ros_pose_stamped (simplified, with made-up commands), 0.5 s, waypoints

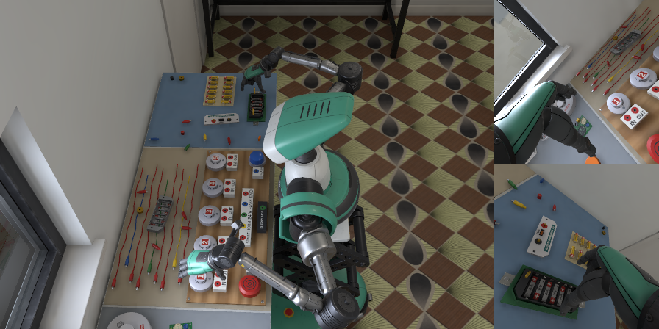R 263 -606 103, 0 1 -100, 99 -16 0, 58, tips 15 -4 124, 15 95 126, 6 44 75, -10 40 66, -22 39 60. L 358 375 245, 0 0 -100, -97 26 0, 96, tips 15 12 123, 21 -106 124, 4 -106 125, -13 -107 122, -28 -104 102. Base. Camera 145 1052 1563, 6 -64 -77, -100 -6 -4
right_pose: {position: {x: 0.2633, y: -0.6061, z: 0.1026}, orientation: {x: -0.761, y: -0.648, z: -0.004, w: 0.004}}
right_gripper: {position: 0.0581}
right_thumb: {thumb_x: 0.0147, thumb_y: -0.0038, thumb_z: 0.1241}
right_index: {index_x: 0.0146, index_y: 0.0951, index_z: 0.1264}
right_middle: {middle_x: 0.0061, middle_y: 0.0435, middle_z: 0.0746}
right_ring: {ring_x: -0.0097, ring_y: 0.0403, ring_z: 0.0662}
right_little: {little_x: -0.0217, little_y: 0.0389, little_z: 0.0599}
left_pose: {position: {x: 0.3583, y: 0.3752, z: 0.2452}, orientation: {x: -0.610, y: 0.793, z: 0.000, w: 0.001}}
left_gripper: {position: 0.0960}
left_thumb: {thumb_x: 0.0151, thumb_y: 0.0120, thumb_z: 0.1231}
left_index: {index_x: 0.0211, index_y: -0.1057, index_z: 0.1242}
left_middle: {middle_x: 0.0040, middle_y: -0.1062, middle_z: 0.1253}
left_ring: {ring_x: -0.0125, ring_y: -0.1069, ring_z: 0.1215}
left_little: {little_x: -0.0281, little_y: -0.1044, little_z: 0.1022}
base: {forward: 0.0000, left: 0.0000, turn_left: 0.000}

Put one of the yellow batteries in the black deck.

right_pose: {position: {x: 0.3233, y: -0.6486, z: 0.0910}, orientation: {x: -0.935, y: -0.355, z: -0.021, w: 0.009}}
right_gripper: {position: 0.0340}
right_thumb: {thumb_x: 0.0151, thumb_y: 0.0131, thumb_z: 0.1244}
right_index: {index_x: 0.0148, index_y: 0.0754, index_z: 0.1254}
right_middle: {middle_x: 0.0060, middle_y: 0.0437, middle_z: 0.0755}
right_ring: {ring_x: -0.0097, ring_y: 0.0404, ring_z: 0.0662}
right_little: {little_x: -0.0215, little_y: 0.0389, little_z: 0.0600}
left_pose: {position: {x: 0.3586, y: 0.3750, z: 0.2450}, orientation: {x: -0.615, y: 0.788, z: -0.001, w: -0.001}}
base: {forward: 0.0001, left: 0.0001, turn_left: 0.000}
